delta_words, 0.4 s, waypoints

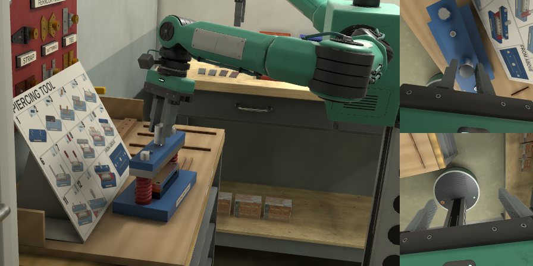R 139 225 1873, 0 100 0, 16 1 99, 110. L -61 388 1207, -15 98 -14, -68 0 73, 31. Base. Camera 566, 2 31 95, 100 -6 0

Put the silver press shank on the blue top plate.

R right 0 tipaway 0 L down 4 near 1 tipaway 8 tipright 8 B500500500
